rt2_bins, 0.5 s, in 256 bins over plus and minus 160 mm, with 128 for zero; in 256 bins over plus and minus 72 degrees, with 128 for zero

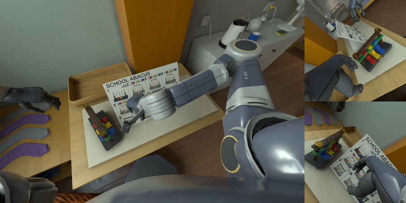R 336 9 231, 0 0 -100, 84 54 0, 46, tips 15 16 125, 24 78 126, 7 77 126, -10 40 66, -21 39 60. L 435 400 240, 0 0 -100, -21 98 0, 46, tips 15 -16 124, 24 -77 126, 6 -78 126, -10 -40 66, -21 -39 60. Base. Head -11 57. Camera 102 -12 688, 53 -11 -84, -20 -98 0

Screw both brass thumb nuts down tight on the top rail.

1 128 128 128 128 128 128 132 128 128 128 128 128 128 128 128 128 128 128 128 128 128 128 128 128 128 128 128 128 132 128 128 128 128 128 128 128 128 128 128 128 128 128 128 128 128 128 128 128 128
